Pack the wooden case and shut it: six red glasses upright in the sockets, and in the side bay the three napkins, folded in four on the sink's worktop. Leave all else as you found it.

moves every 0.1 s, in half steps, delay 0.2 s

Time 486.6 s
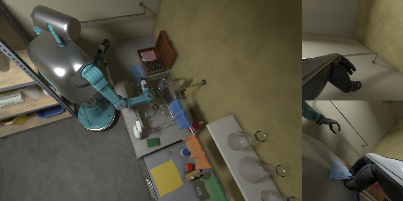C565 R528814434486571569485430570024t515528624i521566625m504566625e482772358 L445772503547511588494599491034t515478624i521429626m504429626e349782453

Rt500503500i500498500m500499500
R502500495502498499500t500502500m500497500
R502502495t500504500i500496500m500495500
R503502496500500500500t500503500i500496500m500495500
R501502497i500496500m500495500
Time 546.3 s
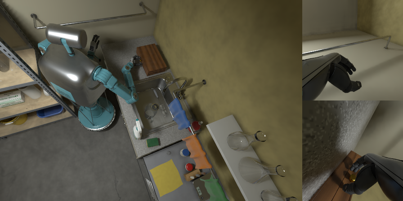C565 R522805488589528536462501593048t515516625i521577625m504583627e506792379 L422772513526511596496599490034t515478624i521429626m504429626e343812438

R474494489m501498499
R477496492
R482496492
R485498494
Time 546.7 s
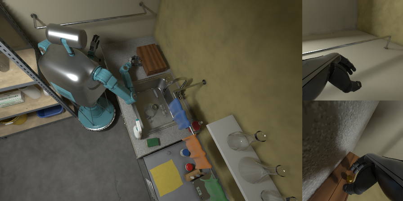C565 R517804486590527535463501593045t515516625i521577625m504577626e504793379 L422772513526511596496599490034t515478624i521429626m504429626e343812438

R489498497501500497500
hold
R499500498500500500500
R500500500
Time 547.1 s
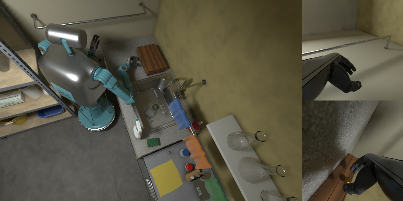C565 R514803485590526535464501593045t515516625i521577625m504577626e502794378 L422772513526511596496599490034t515478624i521429626m504429626e343812438

hold
hold
R500498500 L500502500
R500494500
R500488500e495492498 Le495490503
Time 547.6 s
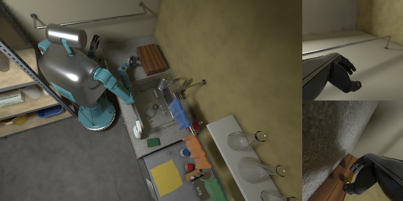C565 R514803485590526535464501593045t515516625i521577625m504577626e502795378 L422772513526511596496599490034t515478624i521429626m504429626e343812438

R500484500e489488497 Le493482504
R500482500e488484495 Le491478505
R500478500e491482496 Le491476505
R500472500e491478496 Le491474505
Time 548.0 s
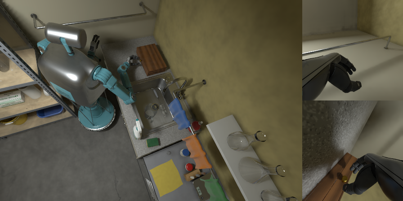C565 R514800485590526535463501593045t515516625i521577625m504577626e501793378 L422772513526511596497599490034t515478624i521429626m504429626e342810438

R500470500e491476496 L500502500e491470505
R500468500e489472497 Le491466505
R500464500e491468496 L500502500e491462505
R500462500e492464498 Le494460506
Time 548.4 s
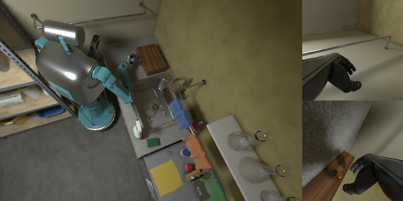C565 R514794485590526535464501593045t515516625i521577625m504577626e499789378 L422772513526511596497599490034t515478624i521429626m504429626e340805440

R500460500e492462498 Le496458505
R500456500e492462498 Le496456505
R500454500e492460498 Le498456505
R500454500e492460498 Le498456505
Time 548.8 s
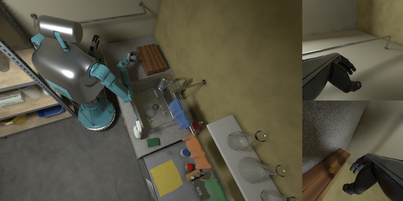C565 R514786485590526535464501593045t515516625i521577625m504577626e498781377 L422772513526510596497599490034t515478624i521429626m504429626e339796441

R500456500e492460498 Le500456504
R500456500e495460498 Le502456503
R500454500e495460498 Le505458504
R500454500e495460498 Le506458503
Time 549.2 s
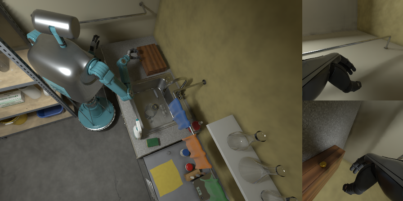C565 R514775485590526535464501593045t515516625i521577625m504577626e496771377 L422772513526510596497599490034t515478624i521429626m504429626e339785442

R500456500e493460499 Le506458503
R500458500e493460499 Le509458504
R500460500e492462498 Le509458504
R500462500e492462498 L500498500e512458505
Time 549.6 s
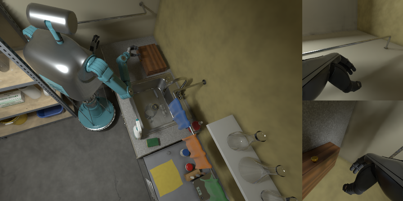C565 R514766485590526535464501593045t515516625i521577625m504577626e495764377 L421772513526510596496599490034t515478624i521429626m504429626e340778443

R500466500e492462498 Le512458505
R500470500e492466498 Le514462504
R500472500e495472498 Le513470502
R500474500e496478500 Le510476501
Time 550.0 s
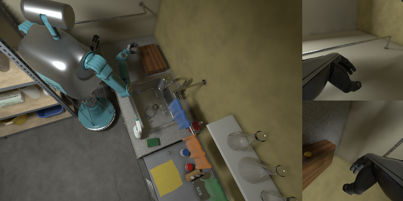C565 R514758485590526535464501593045t515516625i521577625m504577626e493756377 L421772513526511596497599490034t515478624i521429626m504429626e342769444

R500478500e496482500 Le508480502
R500482500e496486500 L500498500
R500488500e496490500
R500492500e496496500
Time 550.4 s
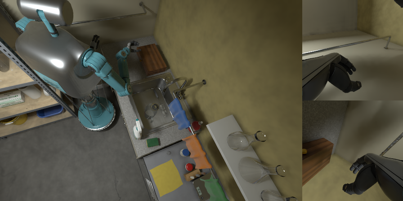C565 R514754485590526535464501593045t515516625i521577625m504577626e492751376 L421772513526511596497599490034t515478624i521429626m504429626e344763445

Re496500500
hold
hold
R491502491500502504500
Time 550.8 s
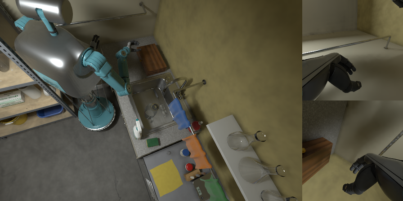C565 R514752485590526535464501593045t515516625i521577625m504577626e491750376 L421772513526511596496599490034t515478624i521429626m504429626e345761445

R483506482503504510500
R472512470503508514500
R463516461505510518500
R456520454505514522500
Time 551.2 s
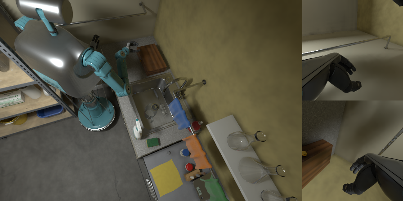C565 R511753482589530533465498594045t515516625i521577625m504577626e489751375 L422772513526511596496599490034t515478624i521429626m504429626e345761445

R452522451506514524500
R450522448507514526500
R450522448507514526500
R454522450505514525500
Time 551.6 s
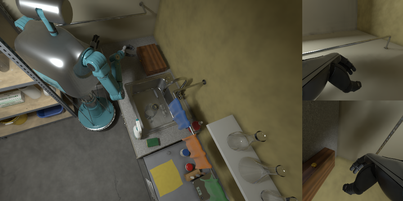C565 R502758472586543527475489596045t515516625i521577625m504577626e479754368 L421772513526511596496599490034t515478624i521429626m504429626e345761445

R459520454505514522500
R465516462503512519500
R471514468504508516500
R477512476502506512500
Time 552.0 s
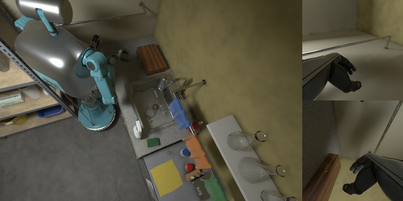C565 R492763462580557521487482597045t515516625i521577625m504577626e466756359 L421772513526511596496599490034t515478624i521429626m504429626e345761445

R484508484502504508500
R491504491
R496502497501502502500
hold
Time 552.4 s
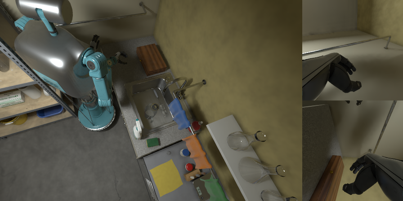C565 R488765457576562519493479598045t515516625i521577625m504577626e460755354 L421772513526511596496599490034t515478624i521429626m504429626e345761445

hold
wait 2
R500502500
R501504502
hold
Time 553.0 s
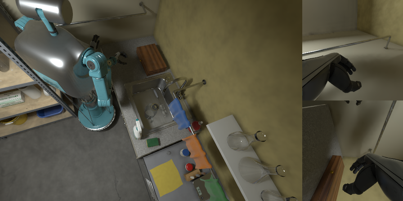C565 R487766457576563519493479597045t515516625i521577625m504577626e459755354 L421772513526511596496599490034t515478624i521429626m504429626e345761445

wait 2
B500500498
B500499493
B499499486
L502500499 B499498478
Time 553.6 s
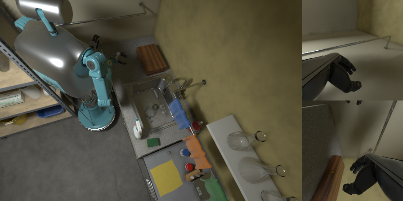C565 R488766457576563519494479598045t515516625i521577625m504577626e459755354 L422772513526511596496599490034t515478624i521429626m504429626e345761445

B499497470
B499496462
R500500500 B498496455
B498495449
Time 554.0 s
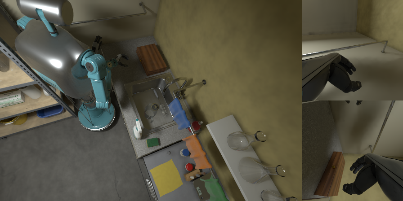C565 R491766450577563514500479598045t515516625i521577625m504577626e456755349 L429772510532511594496599490034t515478624i521429626m504429626e348761447

B498495443
B498495437
B498494432
B497493428
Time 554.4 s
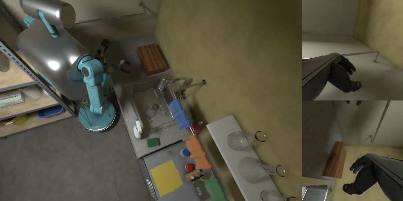C565 R498766433578563502515479597045t515516625i521577625m504577626e448755339 L446772502546511588494599491034t515478624i521429626m504429626e357761452

B497493425
B497493422
B497493420
B497493419
